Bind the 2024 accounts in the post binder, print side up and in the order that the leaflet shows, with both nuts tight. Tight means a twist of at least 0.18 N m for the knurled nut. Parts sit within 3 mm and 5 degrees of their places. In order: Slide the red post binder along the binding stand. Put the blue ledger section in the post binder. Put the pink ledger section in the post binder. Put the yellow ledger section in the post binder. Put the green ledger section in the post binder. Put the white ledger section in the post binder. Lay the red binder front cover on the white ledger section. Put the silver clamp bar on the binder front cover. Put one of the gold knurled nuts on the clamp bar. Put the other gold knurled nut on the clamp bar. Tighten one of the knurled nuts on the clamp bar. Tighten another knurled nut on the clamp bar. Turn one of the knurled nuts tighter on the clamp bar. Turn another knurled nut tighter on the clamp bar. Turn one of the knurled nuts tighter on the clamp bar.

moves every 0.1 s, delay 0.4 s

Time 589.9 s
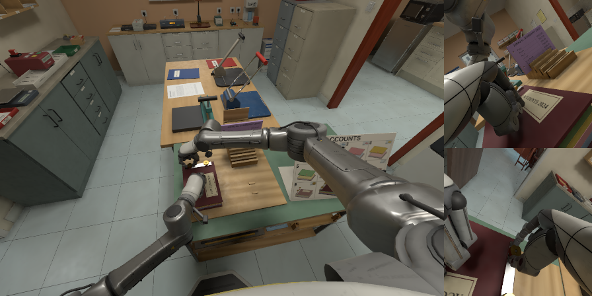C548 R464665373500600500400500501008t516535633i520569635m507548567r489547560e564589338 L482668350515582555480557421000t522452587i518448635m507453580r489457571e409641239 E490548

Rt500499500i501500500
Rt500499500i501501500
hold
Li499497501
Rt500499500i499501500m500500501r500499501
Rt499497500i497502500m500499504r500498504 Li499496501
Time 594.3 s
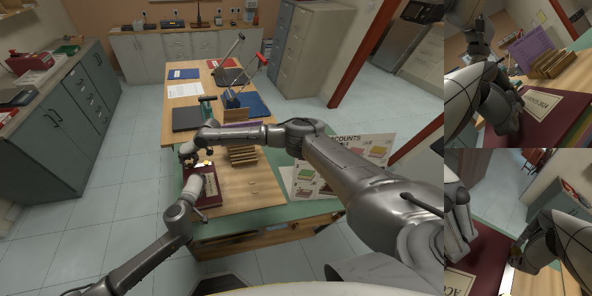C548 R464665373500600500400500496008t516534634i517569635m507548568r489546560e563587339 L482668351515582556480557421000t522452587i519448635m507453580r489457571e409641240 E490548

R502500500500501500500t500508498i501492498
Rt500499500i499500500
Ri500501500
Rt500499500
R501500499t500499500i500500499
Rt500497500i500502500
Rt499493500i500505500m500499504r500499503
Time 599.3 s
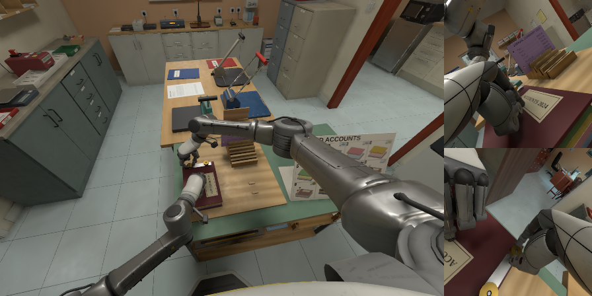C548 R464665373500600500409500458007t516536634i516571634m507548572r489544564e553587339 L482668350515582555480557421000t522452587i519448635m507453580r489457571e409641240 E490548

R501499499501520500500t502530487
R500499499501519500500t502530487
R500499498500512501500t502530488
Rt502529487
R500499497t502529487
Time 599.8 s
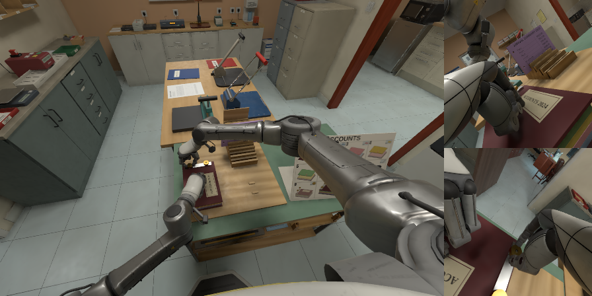C548 R464665373500600500402500482008t516535634i516571634m507548568r489546560e560586340 L482668351515582556480557421000t522452587i519448635m507453580r489457571e409642240 E490548

Rt502529487
Rt502529488
Rt502529488
Rt502523492i504479493
Rt500508498i501493498
Rt500499500i499500500
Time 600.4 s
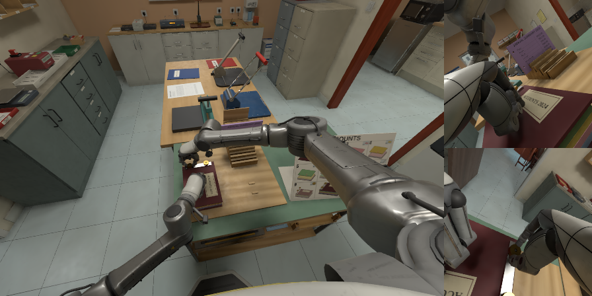C548 R464665374500600500400500500008t516536633i516571634m507548568r489546560e564586339 L482668350515582555480557421000t522452587i519448634m507453580r489457571e409641239 E490548

Ri499501500
hold
Rt500500499i500501500
Rt500498500i500502500
Rt499497500i500503500
Ri500503500
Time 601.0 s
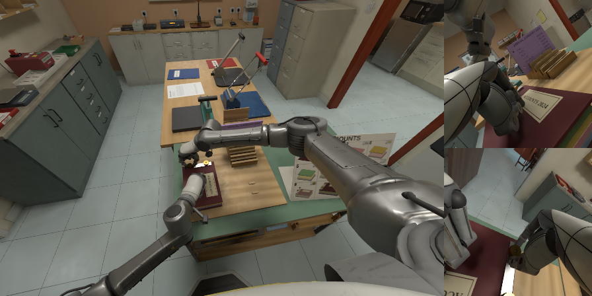C548 R464665373500600500400500500011t516533634i516573635m507549568r489546560e564586340 L482668350515582556480557421000t522452587i519448635m507453580r489457571e409642240 E490548

hold
Ri500499500
Ri500498500
Rt500499500i500497500
Rt500499499
hold
Rt500501500
hold
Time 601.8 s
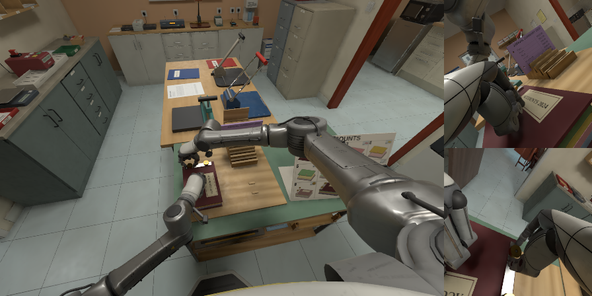C548 R464665373500600500400500500015t515530634i516575635m507549568r489546560e564586340 L482668351515582555480557421000t522452587i519448635m507453580r489457571e409642240 E490548

R501499499500499500500
R501499499500492500500
R500499498500485499500
R500499498500481499500
R500499499500480500500
R501499499500480500500i501499499
R501499499500482500500
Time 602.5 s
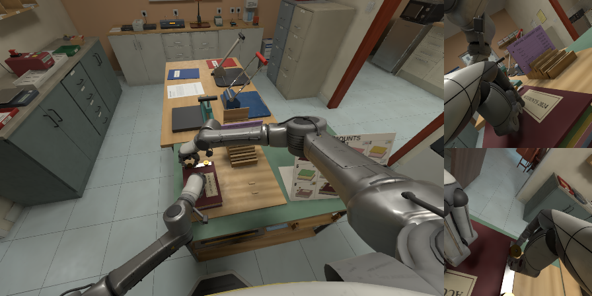C548 R464665374500600500400500496014t515531633i516574635m507549568r489546560e563586340 L482668351515582556480557421000t522452587i519448635m507453580r489457571e409642240 E490548

R500499498500489500500
R500499498500496500500
R501499499i500500501
hold
hold
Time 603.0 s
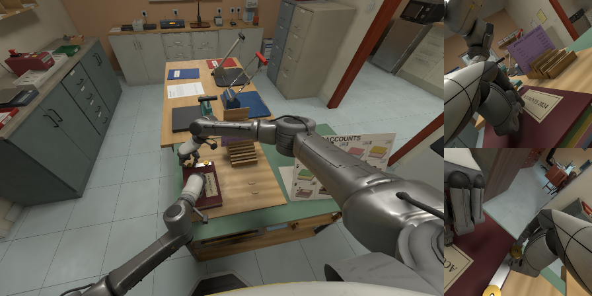C548 R464665373500600500408500462014t515531633i517573634m507549568r489546560e554586340 L482668351515582556480557421000t522452587i519448635m507453580r489457571e409641240 E490548

hold
Rt500501501m499499512r500497511
Rt500502501i499497501
R501499500t500503501
Rt501504500i500496500m500500503
Rt501505500i500499500
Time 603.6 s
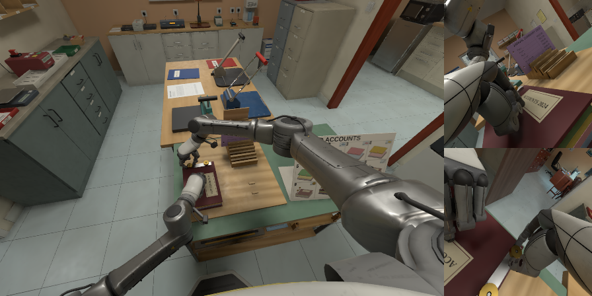C548 R464665373500600500409500458014t515531633i517573635m507549568r489546560e553586340 L482668351515582556480557421000t522452587i519448635m507453580r489457571e409642240 E490548

Rt501511496i502486496m500500499r500500499
Rt502523492i504475491m500500496r500500497
Rt503531486i506466485
Rt503531487i506467486m500500497r500500497
Rt503530487m500500497r500500497
Rt503530488m500500497r500500497
Rt503530487m500500497r500501497
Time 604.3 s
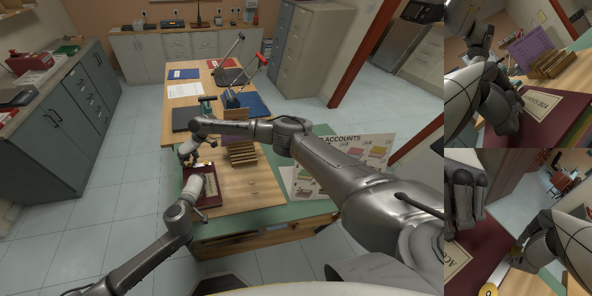C548 R464665374500600500409500458008t516535634i516571635m507547579r489543570e553586340 L482668351515582555480557421000t522452587i519448635m507453580r489457571e409642240 E490548

Rt503530487m500500497r500501497
Rt503530487m500500497r500501497
R501499499500504500500t503530487m500500497r500501497
R501500499500512500500t503530487m500500497e509497502
R501499499500517500500t503530488m500501497r500501498
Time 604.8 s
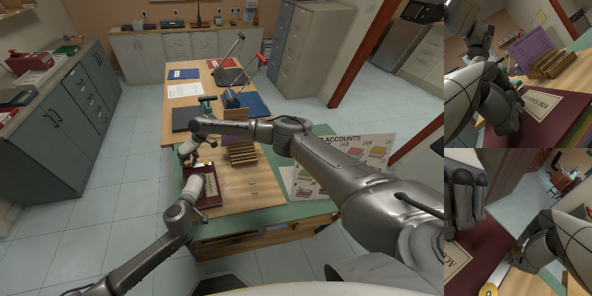C548 R464665374500600500409500458007t516535634i516570635m507547573r489544565e553586340 L482668351515582556480557421000t522452587i519448635m507453580r489457571e409642240 E490548

R502499499500520500500t503530487r500501499
R502500499500521500500t503530487m500501499r500501499
R502500499501520500500t503531487
R501500499501516500500t503531487
Rt503531487
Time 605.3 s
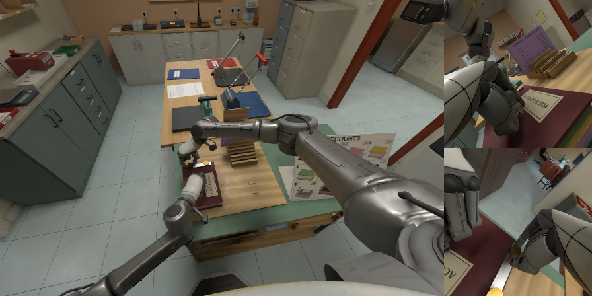C548 R464665374500600500403500475008t516535634i516570635m507548568r489546561e557585340 L482668351515582556480557421000t522452587i519448635m507453580r489457571e409642240 E490548

R501500499500503500500t503531487
Rt503531487
Rt503531487
Rt501516495i502483495
Rt500501500i500499500
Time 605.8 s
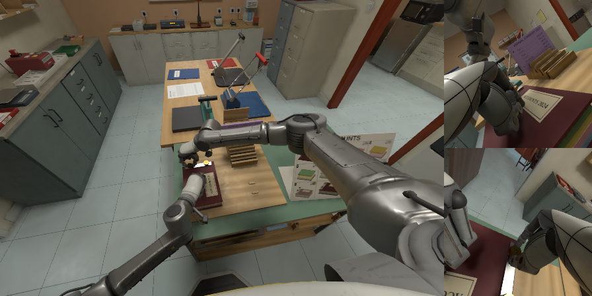C548 R464665374500600500400500500008t516535634i517569635m507549568r489546560e563584341 L482668351515582556480557421000t522452587i519448635m507453580r489457571e409642240 E490548

Rt500499500i500501500
hold
Rt500500499i500500499
Rt500499500i500501500
Rt499495500i500504500m500500501r500500501
Rt499491500i500507500m500499506r500498505
Rt498491500i499507500m500498508r500497507
Rt499493500i499506500m500498508r500497507
Rt499495500m500500506r500499506
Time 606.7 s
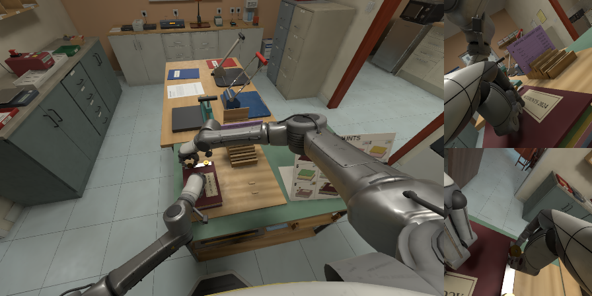C548 R464665374500600500400500500011t516533634i517572635m507549568r489546560e563584341 L482668351515582556480557421000t522452587i519448635m507453580r489457571e409642240 E490548

Ri500498500
Rt499498500i500496500m500501503
R501499499i500496500r500500501
Rt500500501
Rt500501500
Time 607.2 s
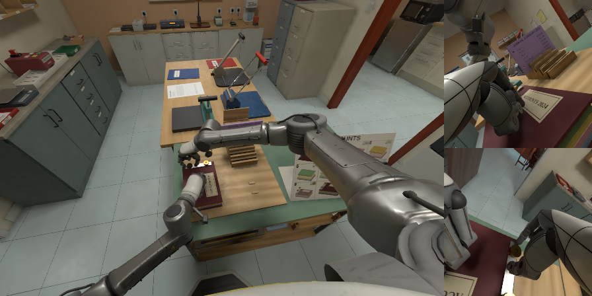C548 R464665374500600500400500501023t514524634i516580635m507546577r489543568e563584340 L482668351515582555480557421000t522452587i519448635m507453580r489457571e409642240 E490548

Rt501513498i502488498m500500498r500501498
R500494499t502523494i503479494m500500496r500500497
R500485498t502522494i503478494r500500497
R507481500500496500500t499492502i499505501m499500502r500500502
R517484502500491500500t497485504i498512503m499500502
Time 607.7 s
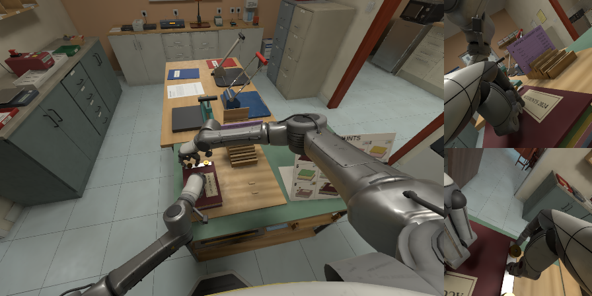C548 R464665374500600500400500501023t514523634i516577635m507547580r489543571e563584341 L482668351515582556480557421000t522452587i519448635m507453580r489457571e409642240 E490548

R515491502500491500500t497485504m500500502
Ri499505501m500500501
hold
R499499498m500500501
R502499499500499500500
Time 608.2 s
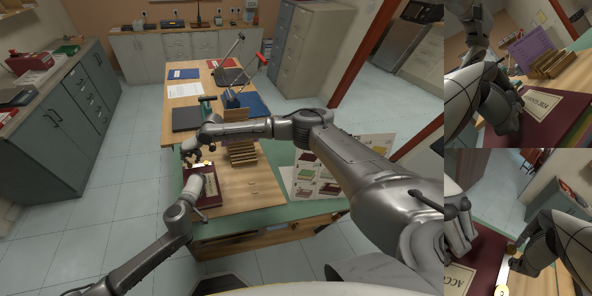C548 R467660374500600500400500495012t515531633i517571635m507547579r489543570e567580342 L482668351515582556480557421000t522452587i519448635m507453580r489457571e409642240 E490548

R512499501500493500500
R521499503500488500500
R524498503500485500500
R524498503500484500500
R523498504500485500500
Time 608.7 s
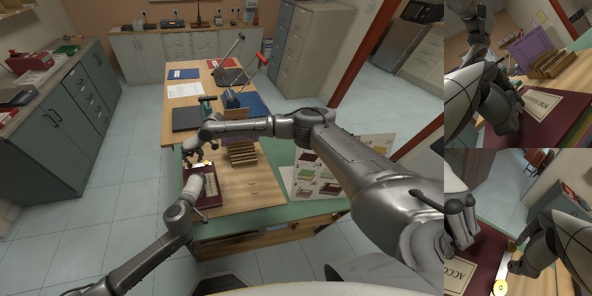C548 R469659375500600500401500489020t514526634i516576636m507547580r489544571e567580342 L482668351515582556480557421000t522452587i519448635m507453580r489457571e409641240 E490548

R521498503499486500500
R513498501499491499500
hold
hold
hold
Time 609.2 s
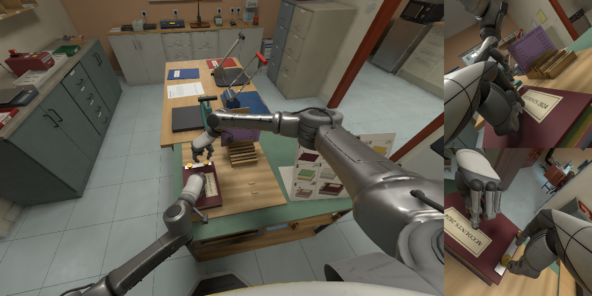C548 R481659377500600501407500463020t514526634i516576636m507547580r489544571e571580341 L482668351515582555480557421000t522452587i519448635m507453580r489457571e409641240 E490548

hold
R500505499
R500510498
R501511498
R501509499
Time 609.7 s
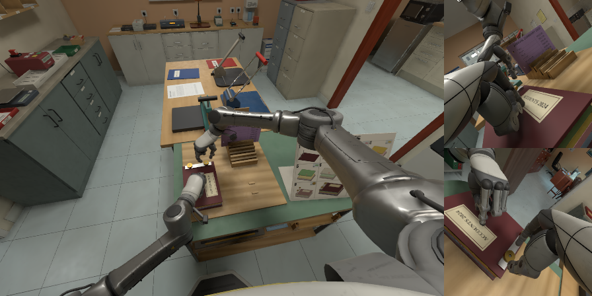C548 R483658377500600500409500458020t514526634i516576636m507547580r489544571e571580341 L482668351515582556480557421000t522452587i519448635m507453580r489457571e409641240 E490548

R500509499e494504499
R500508499e494503499
R500504499e495502499
hold
hold
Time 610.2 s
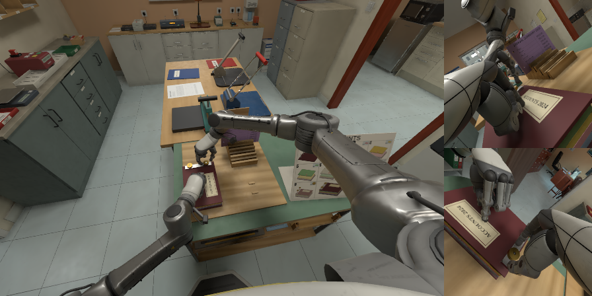C548 R483663377500600500409500458020t514526634i516576636m507547580r489544571e569583340 L482668350515582555480557421000t522452587i519448635m507453580r489457571e409641240 E490548

hold
R501500499t501504500i500496500
R501500500t501505500i500494500
Rt501505500
Rt501504500i501493500
Rt501504500i501493500
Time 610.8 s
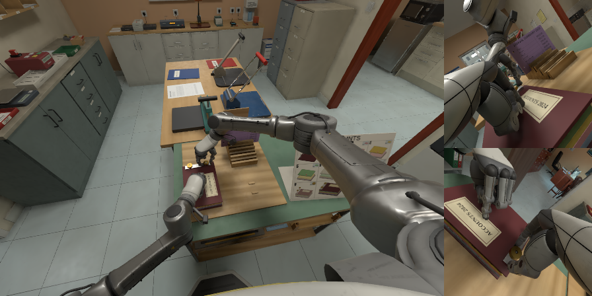C548 R483665377500600500409500458020t514526634i516576636m507547580r489544571e568584340 L482668351515582555480557421000t522452587i519448635m507453580r489457571e409642240 E490548

Rt500499500i500495500
Rt501511497i502487496m500500499r500500499
R502501499500502500500t502523492i504476490m500500496r500500497
R502501499500508500500t504532487i506468485
R502500499500515500500t503531487i505469486m500500497r500500497
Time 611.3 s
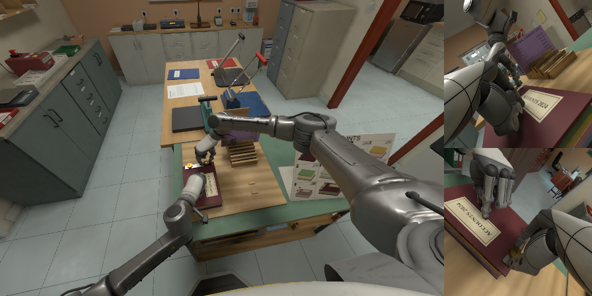C548 R483665377500600500409500458012t515531634i516571636m507547580r489544571e568584340 L482668351515582556480557421000t522452587i519448635m507453580r489457571e409642240 E490548

R502500499501519500500t503531488m500500497r500500497
R502500500501521500500t503531488m500500497r500500497
R502500500500521500500t503530488m500500497r500501497e514494500
R501500500500519500500t503530488i503469486m500500497r500501497
R501500499501512500500t504530488m500500497r500501497
Rt504530487m500500497r500501497
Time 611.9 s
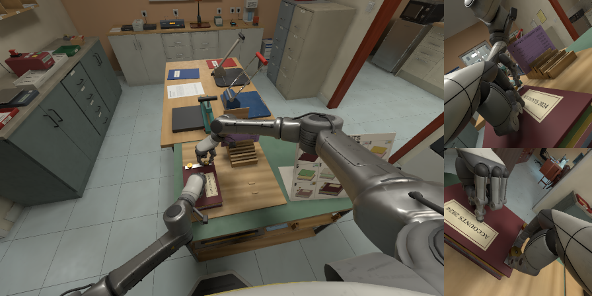C548 R483665377500600499404500472008t516533634i518568635m507547576r489544567e573583340 L482668351515582556480557421000t522452587i519448635m507453580r489457571e409642240 E490548

Rt504530488m500500497
Rt504530488m500501498r500501498
Rt503523492i503476491r500501499
Rt501508498i501492498m500500501r500500501
Rt500499500i501500500
